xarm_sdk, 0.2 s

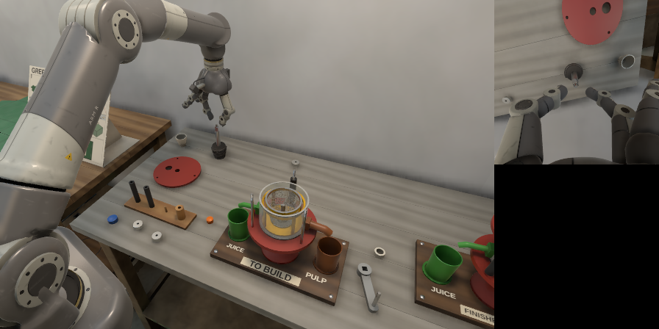R 718 258 168, 0 7 -100, 1 100 7, 33, tips 0 -29 176, 30 123 158, 0 27 178, -30 123 158. Base. Camera 98 -404 658, 60 51 -61, 63 -77 -3
arm.set_servo_cartesian([717.9, 258.4, 167.9, 175.9, 0.0, 179.5])
arm.set_gripper_position(185)
arm.move_thumb(0.0, -29.3, 176.0)
arm.move_index(30.3, 123.2, 158.4)
arm.move_middle(0.0, 27.1, 178.3)
arm.move_ring(-30.3, 123.4, 158.2)
base.move(0.0, 0.0, 0.0)

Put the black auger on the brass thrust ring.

arm.set_servo_cartesian([715.9, 258.6, 149.3, 176.0, 0.1, 179.5])
arm.move_thumb(0.0, -29.1, 176.0)
arm.move_index(30.3, 125.1, 156.6)
arm.move_middle(0.0, 27.3, 178.3)
arm.move_ring(-30.3, 125.8, 156.5)
